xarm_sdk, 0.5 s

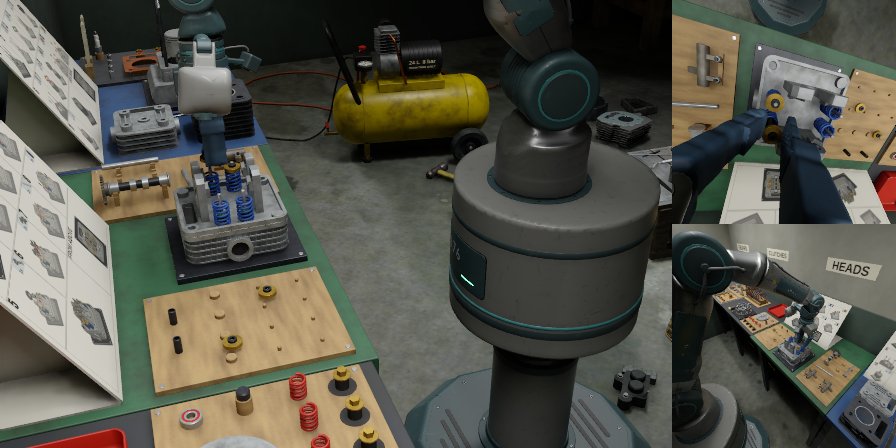R 566 -18 122, 1 15 -99, 6 99 15, 22. Base. Camera 668 1071 635, -22 -83 -51, -96 27 -4
arm.set_servo_cartesian([566.0, -18.3, 121.8, 171.1, 0.2, 176.4])
arm.set_gripper_position(212)
base.move(0.0, 0.0, 0.0)

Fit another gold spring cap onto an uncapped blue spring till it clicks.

arm.set_servo_cartesian([565.6, -19.3, 101.7, 170.2, 0.8, 176.4])
arm.set_gripper_position(122)
base.move(0.0, -0.1, 0.0)
